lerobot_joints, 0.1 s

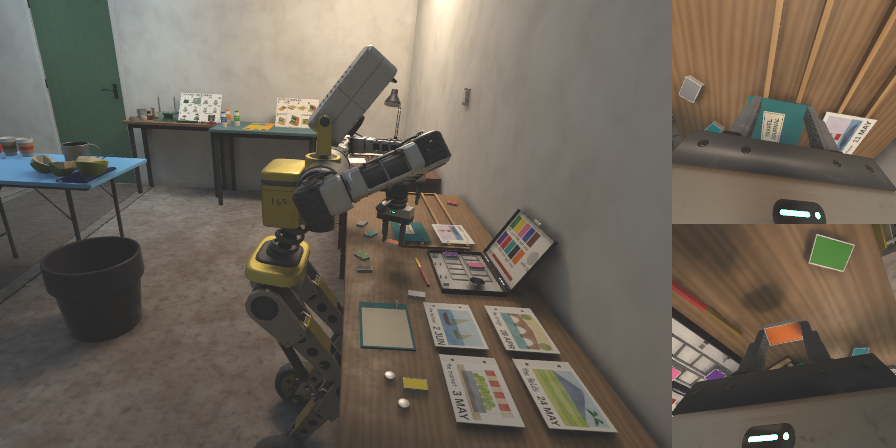R joints 116 -12 -112 104 -68 59 38, 269 105 57, 0 0 -100, -91 41 0, 46. L joints 81 89 -77 117 92 -93 -60, 337 402 97, 1 0 -100, 100 4 1, 60. Torso joints 312. Base. Camera 164 -1102 596, -7 92 -38, 100 9 4
{"right_j1.pos": 116.2, "right_j2.pos": -11.5, "right_j3.pos": -112.0, "right_j4.pos": 103.8, "right_j5.pos": -68.4, "right_j6.pos": 59.2, "right_j7.pos": 38.4, "right_grip.pos": 41, "left_j1.pos": 81.0, "left_j2.pos": 89.3, "left_j3.pos": -76.9, "left_j4.pos": 117.4, "left_j5.pos": 91.6, "left_j6.pos": -93.4, "left_j7.pos": -59.8, "left_grip.pos": 54, "t1.pos": 312.1, "forward.pos": 0.0, "left.pos": 0.0, "turn_left.pos": 0.0}

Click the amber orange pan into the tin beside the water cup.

{"right_j1.pos": 115.5, "right_j2.pos": -4.9, "right_j3.pos": -112.0, "right_j4.pos": 102.9, "right_j5.pos": -68.0, "right_j6.pos": 62.6, "right_j7.pos": 26.5, "right_grip.pos": 32, "left_j1.pos": 81.0, "left_j2.pos": 89.3, "left_j3.pos": -76.9, "left_j4.pos": 117.4, "left_j5.pos": 91.6, "left_j6.pos": -93.4, "left_j7.pos": -59.8, "left_grip.pos": 54, "t1.pos": 312.0, "forward.pos": 0.0, "left.pos": 0.0, "turn_left.pos": 0.0}
